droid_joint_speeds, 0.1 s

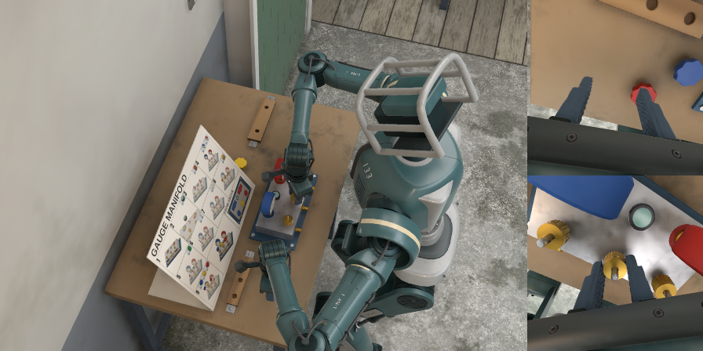R joints 80 17 -92 117 -101 89 -121, 312 1 76, 0 1 -100, 67 -74 -1, 27. L joints 106 77 -124 137 -102 74 -114, 295 285 62, 0 0 -100, 8 -100 0, 56. Torso joints 386. Base. Camera 80 984 1784, 17 -51 -85, -95 -30 -1

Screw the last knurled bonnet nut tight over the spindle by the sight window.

[-0.13, 0.00, 0.11, 0.01, -0.09, 0.12, 2.08, 1.00, 0.00, -0.01, 0.00, -0.01, 0.00, 0.00, 0.00, 0.50, 0.000, 0.000, 0.000, 0.00]
